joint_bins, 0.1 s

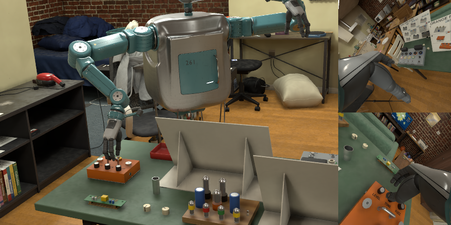R joints 77 85 -108 110 -150 57 -77, 388 -514 112, 0 0 -100, 68 -74 0, 30, tips 15 24 124, 23 69 125, 6 70 125. L joints 95 66 -47 119 82 -105 47, 415 315 493, 0 0 -100, -100 0 0, 96, tips 15 12 123, 21 -106 124, 4 -106 125. Torso joints 388. Base. Camera 1996 -953 807, -88 37 -31, 41 91 -6

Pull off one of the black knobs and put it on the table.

126 125 127 126 126 127 131 80 128 128 128 128 128 128 128 128 128 128 128 128 128 128 128 128 255 128 128 128 128 128 128 128 128 128 128 128 128 128
